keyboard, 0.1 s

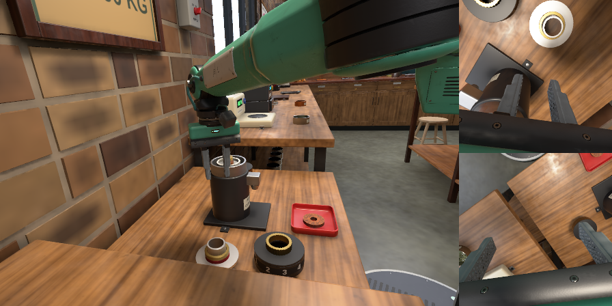R 295 -38 884, 0 100 0, -61 0 -79, 110. L -43 229 549, 0 100 1, -98 0 -22, 34. Camera 429, -2 32 95, 100 6 0

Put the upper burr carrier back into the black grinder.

L> a4 f19 s15 q4
